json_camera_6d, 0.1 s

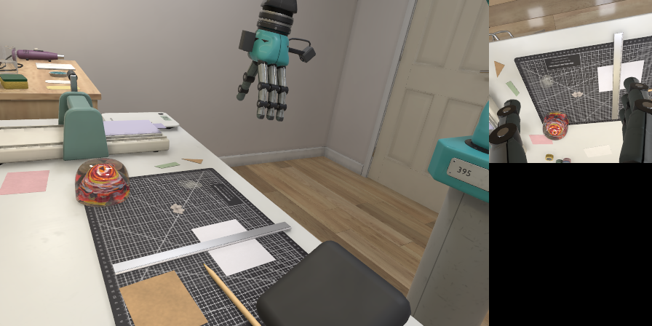R 20 -112 604, -23 91 35, 41 42 -81, 106, tips 0 -64 122, 19 62 123, 0 62 123, -19 62 123. Camera 325, 12 -92 -37
{"arm": {"position": [0.020, -0.112, 0.604], "rotation": [0.881, 0.042, 0.471, 0.413, 0.418, -0.809], "gripper": 0.106, "thumb": [0.000, -0.064, 0.122], "index": [0.019, 0.062, 0.123], "middle": [0.000, 0.062, 0.123], "ring": [-0.019, 0.062, 0.123]}}

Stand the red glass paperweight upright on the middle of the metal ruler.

{"arm": {"position": [-0.032, -0.103, 0.599], "rotation": [0.883, 0.139, 0.448, 0.352, 0.436, -0.829], "gripper": 0.106, "thumb": [0.000, -0.064, 0.122], "index": [0.019, 0.062, 0.123], "middle": [0.000, 0.062, 0.123], "ring": [-0.019, 0.062, 0.123]}}
